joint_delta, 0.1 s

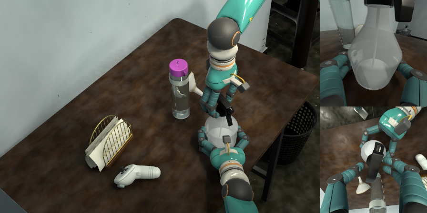R joints -21 126 46 122 -69 70 -171, 395 -298 149, -1 0 -100, 76 65 0, 43, tips 0 -31 145, 12 30 147, -12 29 146. L joints 82 17 -81 85 -147 2 -65, 392 -298 33, 4 -98 -21, -100 -4 1, 79, tips 0 50 145, 12 -46 147, -12 -46 147. Torso joints 389. Camera 512 430 963, 4 -67 -74, -100 3 -8

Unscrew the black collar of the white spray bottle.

R543491514490534552533499t500500500i500500500m500499500 L500500500499500499500485t500471497i500526496m500525497
